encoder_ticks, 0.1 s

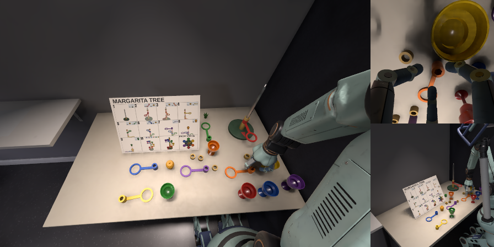R joints 25 10 136 11 25 160, 269 -138 57, -1 0 -100, -97 24 1, 47, tips 0 -27 147, 30 17 147, -30 17 147. Torso joints 162. Base. Camera 56 205 666, 62 -4 -79, -6 -100 0
2332,2157,3597,2169,2332,3865,47,0,-27,147,30,17,147,-30,17,147,162,0,0,2048

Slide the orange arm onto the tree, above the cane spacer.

2329,2193,3601,2186,2291,3850,47,0,-27,147,30,17,147,-29,17,147,162,0,0,2048
